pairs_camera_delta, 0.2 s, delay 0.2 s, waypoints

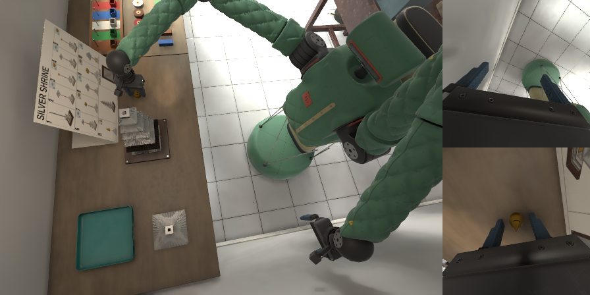R -402 -256 951, -8 30 95, -100 -5 -7, 54. L 327 312 720, -8 30 95, -38 -89 25, 110. Base. Camera 880, 9 -30 -95

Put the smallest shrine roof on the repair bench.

R: position x=+0 y=-3 z=-9 rotation rx=+0.0 ry=-0.2 rz=-0.1 | L: position x=+0 y=+0 z=+0 rotation rx=+0.0 ry=-0.1 rz=+0.0 | base forward=+0 left=+0 turn_left=+0.0
